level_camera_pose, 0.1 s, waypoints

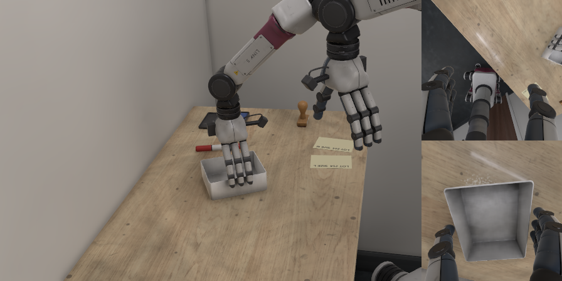R -11 737 1263, 0 100 0, 19 0 -98, 126, tips 0 -77 144, 23 78 144, 0 78 144, -23 78 144. L 213 512 1001, 0 100 0, -48 0 88, 126, tips 0 76 145, 23 -74 147, 0 -74 147, -23 -74 147. Camera 1651, -4 46 89, 100 10 0
R497684566500600500519500402126t500500500i500500500m500500500r500500500 L553628500500600500452500588126t500500500i500500500m500500500r500500500

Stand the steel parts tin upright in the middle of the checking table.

R497685566500600500520500402120t500508501i500490503m500490503r500490503
